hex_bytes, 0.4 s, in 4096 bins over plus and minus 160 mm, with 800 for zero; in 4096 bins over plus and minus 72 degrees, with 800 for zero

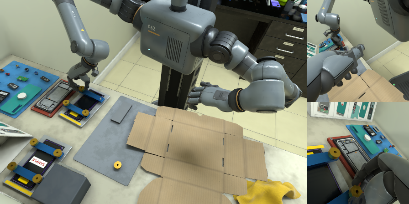R -290 645 603, 1 100 1, -100 1 -4, 18, tips 16 28 123, 25 63 124, 6 63 124, -13 40 62. L 212 513 412, 2 97 23, 88 9 -47, 0, tips 67 -95 79, 27 -81 105, 6 -85 111, -16 -79 106. Camera 1516, 4 77 64, 100 -5 0

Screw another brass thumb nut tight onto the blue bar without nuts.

7F8819801801808D6DF7080180B7F48008008008008008007FF8017E9800800800800800801FFF800800800800800800800800800800800800
